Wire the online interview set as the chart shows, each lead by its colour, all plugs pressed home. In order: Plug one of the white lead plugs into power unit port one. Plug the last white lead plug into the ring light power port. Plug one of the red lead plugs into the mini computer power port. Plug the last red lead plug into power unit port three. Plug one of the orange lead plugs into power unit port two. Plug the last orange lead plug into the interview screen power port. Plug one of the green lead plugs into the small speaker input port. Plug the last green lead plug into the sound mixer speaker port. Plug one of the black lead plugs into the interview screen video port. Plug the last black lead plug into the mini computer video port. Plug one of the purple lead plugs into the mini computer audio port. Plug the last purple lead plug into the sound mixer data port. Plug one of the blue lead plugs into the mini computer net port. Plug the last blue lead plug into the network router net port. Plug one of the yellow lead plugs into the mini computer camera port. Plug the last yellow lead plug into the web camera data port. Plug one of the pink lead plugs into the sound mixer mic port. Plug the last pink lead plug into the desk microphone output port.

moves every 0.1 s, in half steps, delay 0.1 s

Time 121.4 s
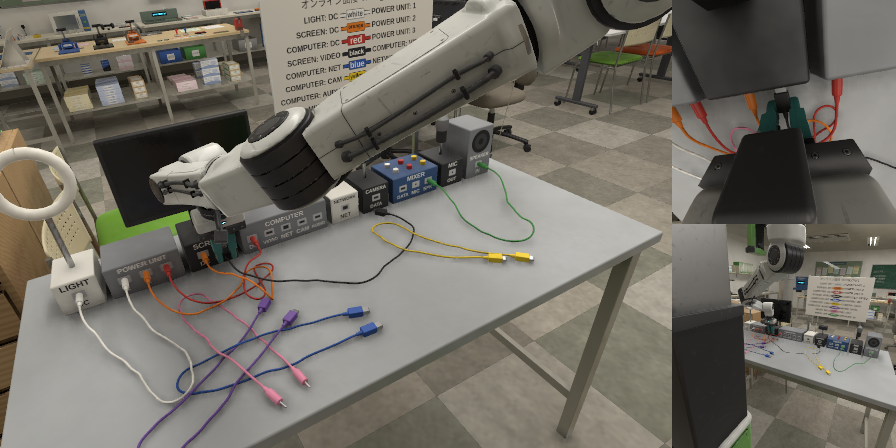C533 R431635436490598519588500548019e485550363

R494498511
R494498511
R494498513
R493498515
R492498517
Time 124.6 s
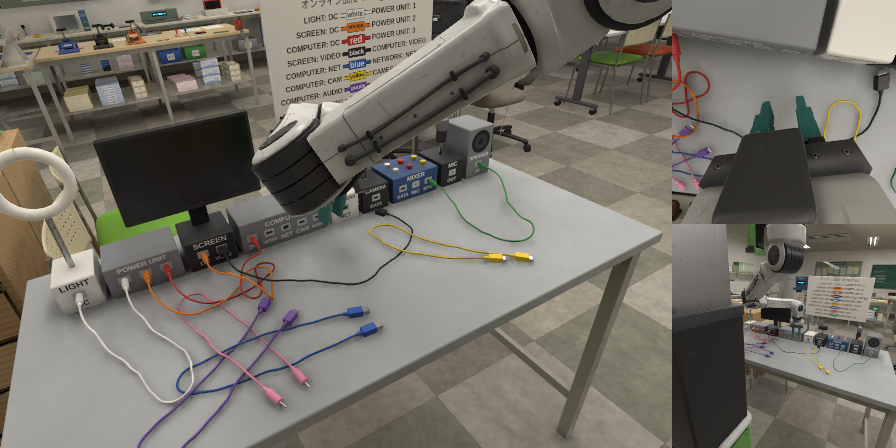C533 R491626458484598514567500574034e487554366

R603506576500482500500e530528598
R598510573500482500500e535526597
R592516568500486500500e540524591
R575518554500488500500e538520574
R555518541500490500500e532514553
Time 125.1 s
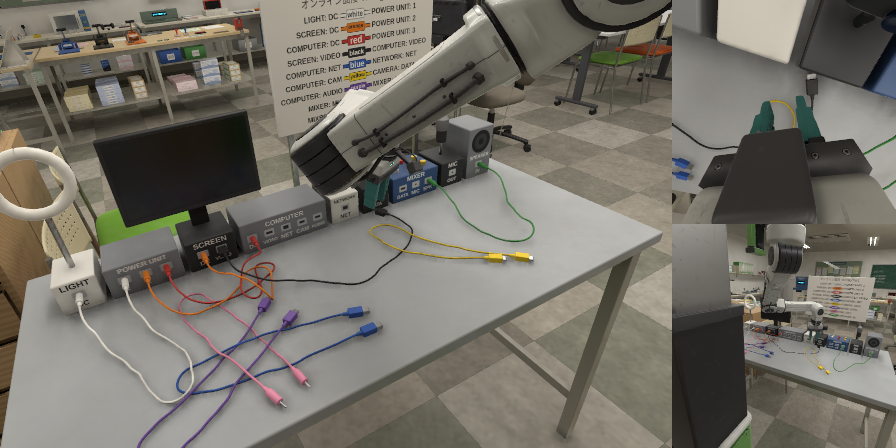C533 R516629477483598511556500583034e495561391

R534514525
R519508515
R508504506
R503500502501498498500
hold
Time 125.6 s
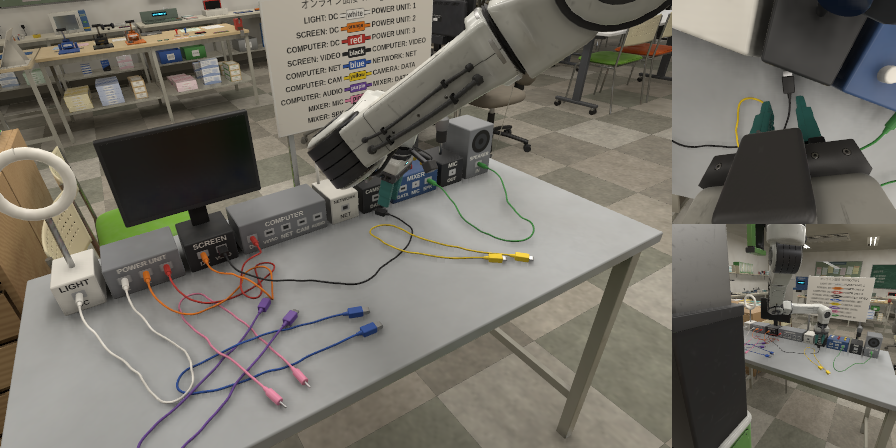C533 R523632482482598511552500585034e500563400

R498500499500500500500
R501500498
hold
hold
hold
R495514506500504500494
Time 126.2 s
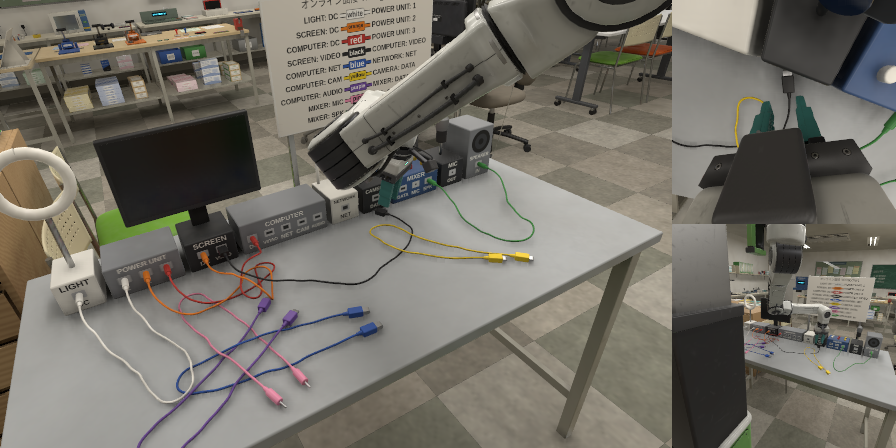C533 R523632482482598511552500585034e500563400

R490528515500510500500
R489538517500512500500
R490540515502512501500
R494536511
R496528505
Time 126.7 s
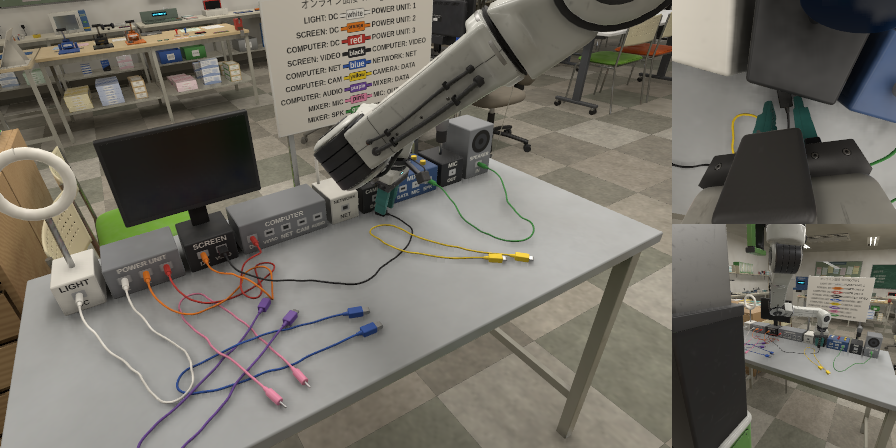C533 R521640485483598512559500581028e502565402

R499516502
hold
R503500500500502500500
R501498498500502500472
R500498500
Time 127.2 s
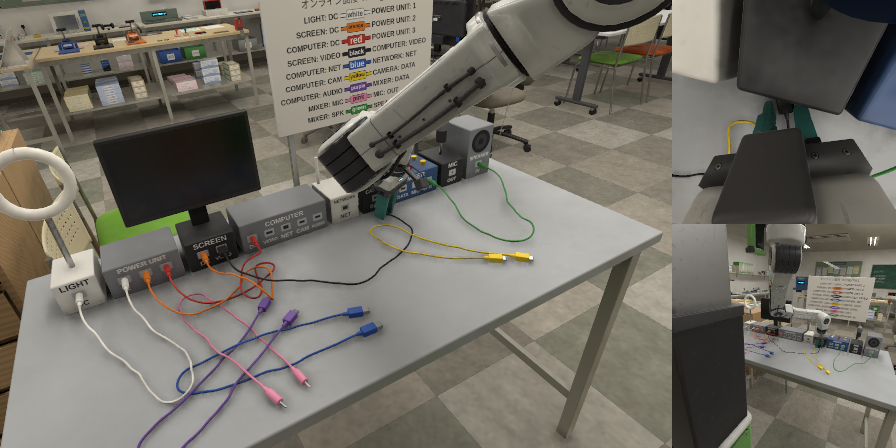C533 R521643485483598512560500580028e504566402

hold
hold
hold
hold
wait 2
R512498492e497498498
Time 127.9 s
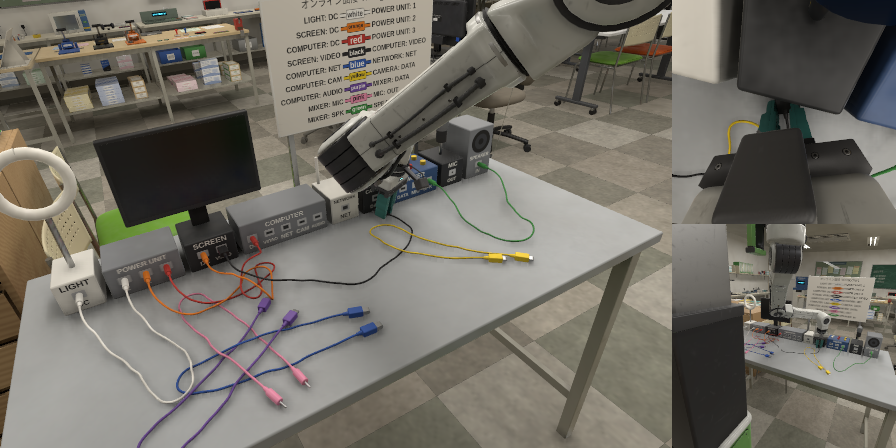C533 R521643486483598513560500580019e504566402

R524494483e496500492
R525482481e493500489
R519468479e489496488
R506450469498502499500e477486474
R493438451498506499500e465480454
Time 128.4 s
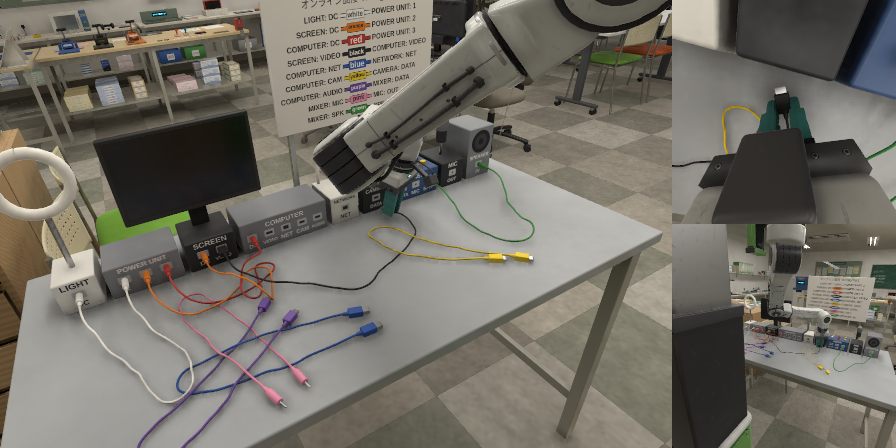C533 R525638481483598513560500580019e502566400

R474438426500512500500e454476426
R461448408500516500500e449472403
R435462408500518500500e452466393
R415476417497520500500e458460395
R399488428497518500500e466458401
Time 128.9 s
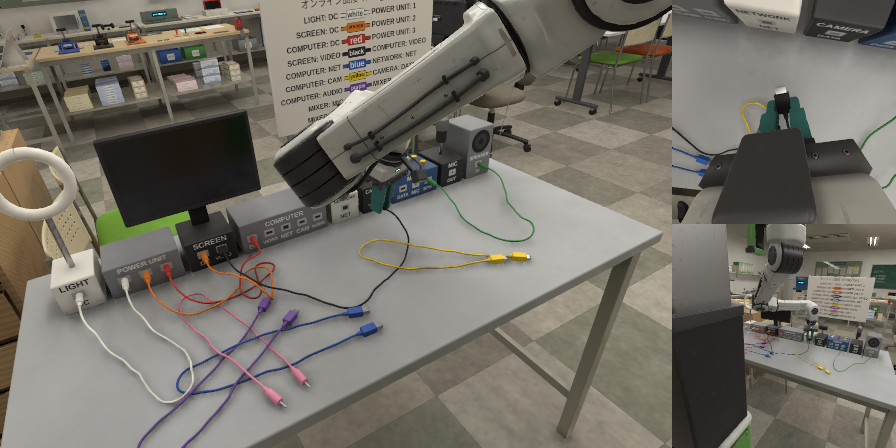C533 R515625461485598516570499572019e491559379

R393496436500518500500e475458409
R389498440500516500500e483460415
R387496443500516500500e488462424
R385498452500518500500e490466441
R383502464502518501500e492470458
